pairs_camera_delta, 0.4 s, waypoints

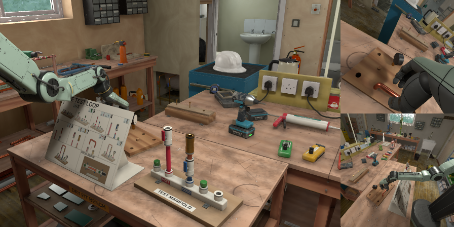R -259 46 1401, -11 96 26, 75 -9 65, 35, tips 20 29 148, 30 84 150, 8 84 150, -14 49 80. Base. Camera 1516, -2 -93 -37

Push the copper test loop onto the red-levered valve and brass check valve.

position x=+2 y=+16 z=+5 rotation rx=+0.3 ry=-0.1 rz=+0.4 grip=-8 thumb thumb_x=+0 thumb_y=+5 thumb_z=+0 index index_x=+0 index_y=-6 index_z=+0 middle middle_x=+0 middle_y=-5 middle_z=+0 ring ring_x=+0 ring_y=+0 ring_z=+0 | base forward=+0 left=+0 turn_left=+0.0
